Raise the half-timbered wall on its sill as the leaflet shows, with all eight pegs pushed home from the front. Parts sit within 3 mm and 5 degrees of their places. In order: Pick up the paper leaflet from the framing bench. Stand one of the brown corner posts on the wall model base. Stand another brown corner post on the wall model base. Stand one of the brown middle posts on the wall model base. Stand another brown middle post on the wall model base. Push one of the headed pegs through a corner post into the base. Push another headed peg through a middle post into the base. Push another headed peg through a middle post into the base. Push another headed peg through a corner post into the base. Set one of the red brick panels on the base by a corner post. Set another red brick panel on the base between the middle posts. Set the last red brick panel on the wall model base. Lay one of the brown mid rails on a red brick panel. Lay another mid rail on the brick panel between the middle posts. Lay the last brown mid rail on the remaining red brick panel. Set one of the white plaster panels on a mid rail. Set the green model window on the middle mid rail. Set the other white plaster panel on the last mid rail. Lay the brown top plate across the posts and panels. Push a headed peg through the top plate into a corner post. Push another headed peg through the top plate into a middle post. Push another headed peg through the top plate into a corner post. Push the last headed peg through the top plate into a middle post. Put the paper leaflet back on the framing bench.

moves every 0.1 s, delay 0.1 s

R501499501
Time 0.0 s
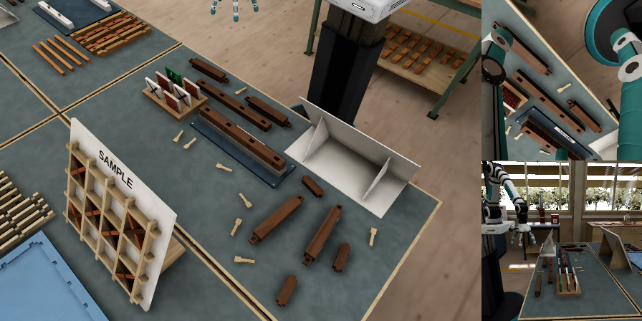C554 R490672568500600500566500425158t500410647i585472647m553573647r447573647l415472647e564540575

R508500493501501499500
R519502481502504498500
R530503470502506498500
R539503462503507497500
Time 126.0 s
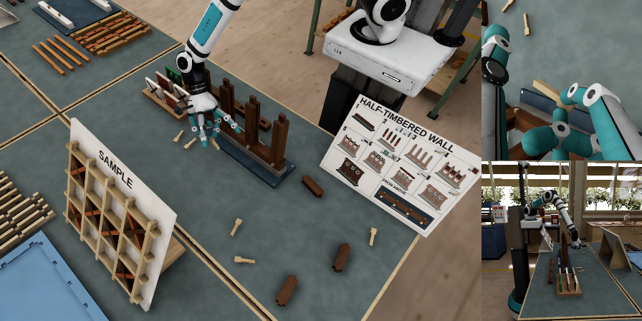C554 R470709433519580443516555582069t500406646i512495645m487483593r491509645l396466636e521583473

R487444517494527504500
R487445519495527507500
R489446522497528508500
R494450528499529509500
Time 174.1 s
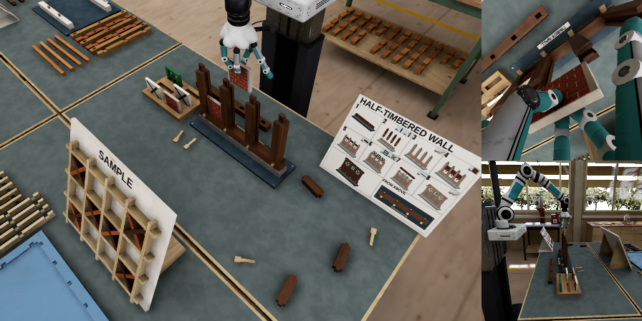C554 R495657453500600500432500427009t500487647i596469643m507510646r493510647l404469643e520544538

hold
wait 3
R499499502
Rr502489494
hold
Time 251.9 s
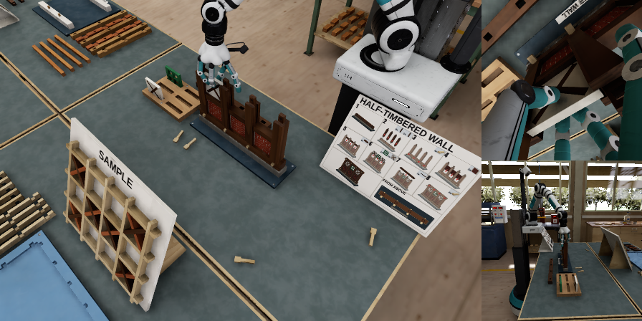C554 R473688474492599493431489429021t500481646i592470644m510515647r490515646l402468641e560565474

Ri512496491
Ri509497492l496498496
R501491500i507497494l495498496
R501477500
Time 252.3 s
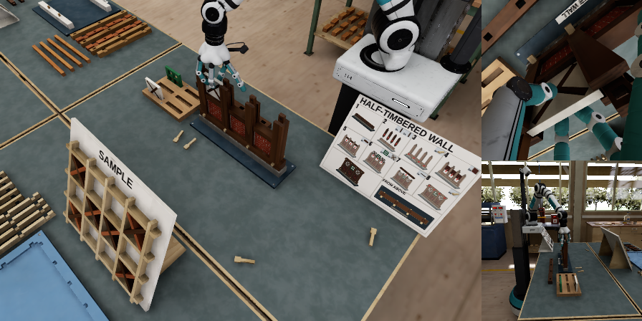C554 R473688474492599492431489429029t500478647i608465633m513518647r487518646l397466637e560565474

R502463500i502499498l496499497
R502453500l496499496
R501452500l496499496
R501458500
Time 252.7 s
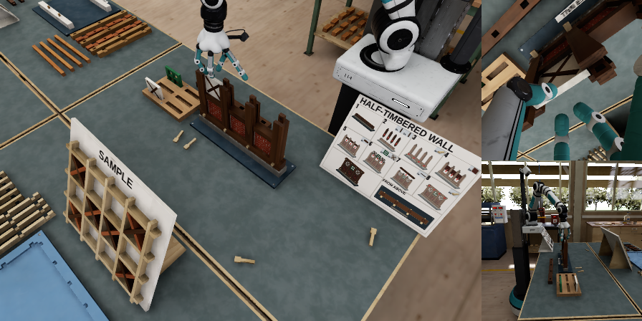C554 R473673474492599493431489429029t500478647i612463630m513518647r487518646l392465634e567561474

R501468500l495498495
R501478501
R500487501
R500494500
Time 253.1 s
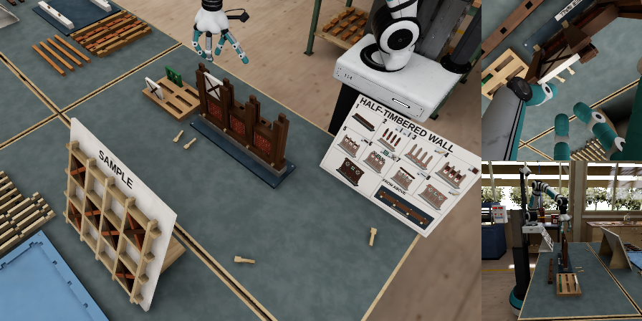C554 R474659474492599493431489429029t500478647i613463629m513518647r487518646l392465633e573558474

R501498500l498499498
hold
hold
Rl496499496 B500497500
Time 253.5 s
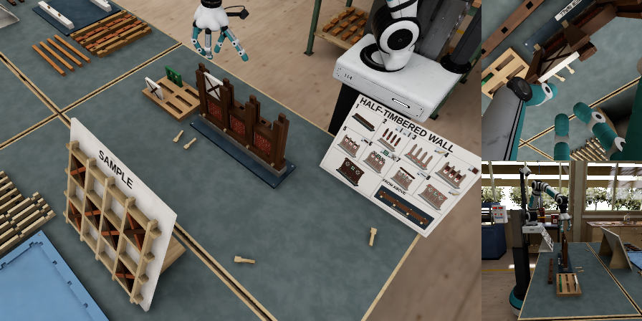C554 R473658474492599493431489429029t500478647i613463629m513518647r487518646l392464633e573558474

B500487500
B500473500
B500461499
B499452499
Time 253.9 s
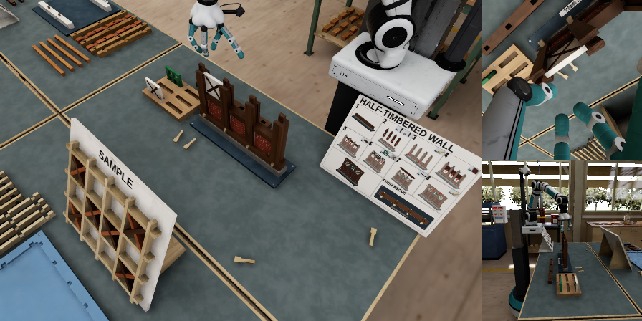C554 R468657478492599493431489429029t500478647i613463629m513518647r487518646l392465633e569558477

B499447499
B500447499
B500451499
B499458499
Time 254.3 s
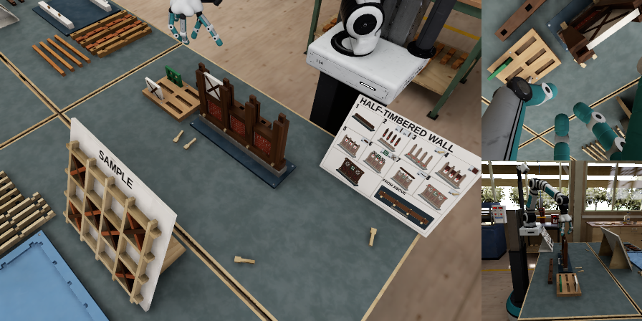C554 R451658496492599492430489429029t500478647i613463629m513518647r487518646l392465633e553558493

B499468499
B500481500
hold
hold
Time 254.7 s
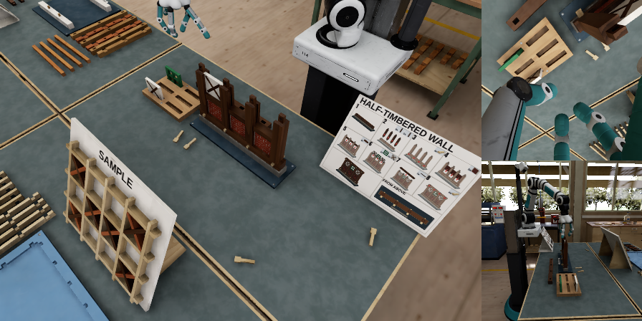C554 R442658504492599492430489429029t500478647i613463629m513518647r487518646l392465633e542558503

hold
hold
hold
hold
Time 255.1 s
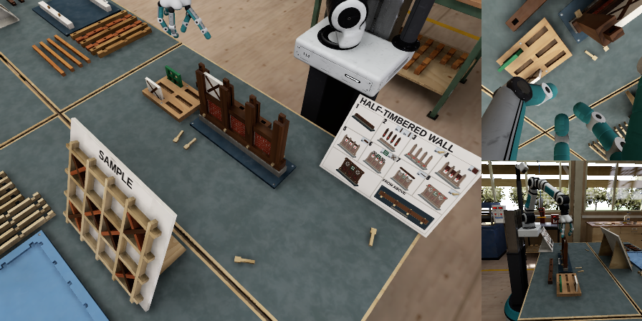C554 R443658503492599493430489429029t500478647i613463629m513518647r487518646l392465633e542558503

hold
hold
R496512509501500499500
R489527518501500498500
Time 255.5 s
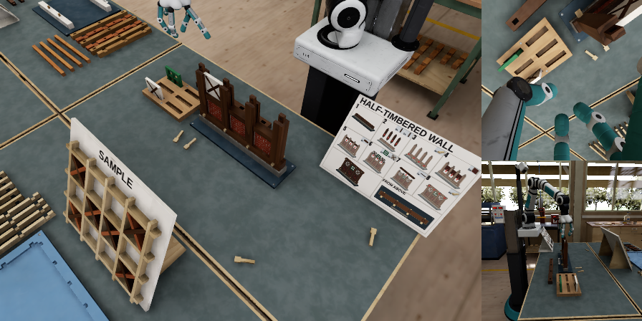C554 R442658504492599493430489429029t500478647i613463629m513518647r487518646l392465633e542558503

R483539526501500497500
R481544530502500497500
R482547532502499498500
R483548531502499499500
